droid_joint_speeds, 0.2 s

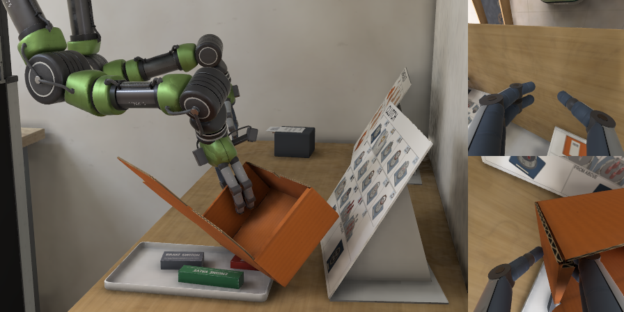R joints 17 24 70 33 -104 38, 642 -306 977, 39 3 -92, 52 -83 19, 6, tips 0 -11 144, 12 11 146, -12 12 146. L joints 5 -3 110 -17 -90 -92, 502 236 998, 28 -36 -89, 5 93 -36, 35, tips 0 27 145, 12 -25 147, -12 -26 147. Torso joints 795. Base. Camera 904 -1537 1367, -21 95 -23, 98 22 -1

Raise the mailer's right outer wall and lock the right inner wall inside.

[0.16, 0.10, -0.21, 0.39, 0.38, 0.70, 1.00, 0.000, 0.004, -0.005, 0.000, 0.000, 0.000, 0.000, -0.007, 0.003, 0.00, -0.02, 0.02, 0.00, 0.00, 0.00, 0.73, 0.000, 0.000, 0.000, 0.000, 0.000, 0.000, 0.000, 0.000, 0.000, 0.000, 0.000, 0.000, 0.00]
